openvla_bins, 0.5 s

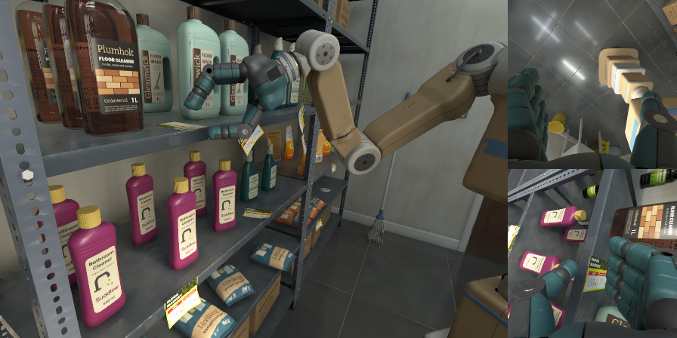R -96 -112 555, -86 52 1, -51 -83 -21, 46, tips 0 -37 181, 43 35 184, 14 35 184, -14 35 184, -43 35 184. L 477 -60 66, -4 95 31, -24 -31 92, 156, tips 0 97 180, 43 -93 183, 14 -93 183, -14 -93 183, -43 -93 183. Camera 499, 4 -95 -31

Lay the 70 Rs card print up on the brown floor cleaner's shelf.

171 130 98 152 97 134 183 128 106 128 128 150 128 128 150 128 128 150 128 128 150 128 129 128 127 128 128 128 255 128 128 128 128 128 128 128 128 128 128 128 128 128 128 128
